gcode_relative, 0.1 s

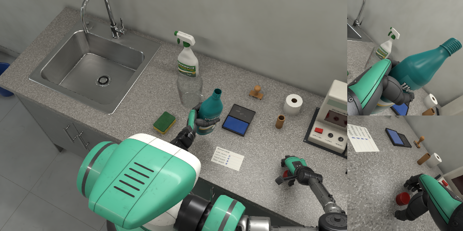R 445 -321 22, -1 0 -100, 82 57 -1, 71, tips 15 4 124, 21 90 126, 4 89 125, -12 89 122, -28 91 108. L 481 36 203, 75 -62 -22, -65 -76 -8, 56, tips 15 -10 124, 20 -81 125, 4 -81 125, -13 -83 121, -28 -95 107. Camera -247 -284 1464, 43 31 -85, 47 -88 -8

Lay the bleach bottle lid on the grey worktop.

T1 G91 G1 X-0.5 Y0.0 Z7.1 A0.0 B0.0 C0.0 S70.4
T2 G91 G1 X3.0 Y20.3 Z0.5 A1.8 B-0.1 C3.2 S41.1
